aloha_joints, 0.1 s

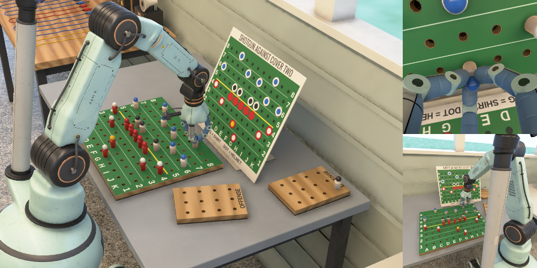R joints -14 14 112 3 38 -38, 423 127 58, 8 10 -99, 64 76 12, 8, tips 0 -9 144, 12 7 145, -12 6 145. Torso joints 163. Base. Camera -284 -1264 1092, 39 74 -55, 89 -46 1
[-0.245, 0.240, 1.958, 0.045, 0.657, -0.665, 0.06, 0.000, -0.009, 0.144, 0.012, 0.007, 0.145, -0.012, 0.006, 0.145, 0.163, 0.000, 0.000, 0.000]

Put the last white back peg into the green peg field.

[-0.246, 0.242, 1.955, 0.041, 0.666, -0.661, 0.00, 0.000, -0.010, 0.144, 0.013, 0.007, 0.145, -0.013, 0.006, 0.145, 0.162, 0.000, 0.000, 0.000]
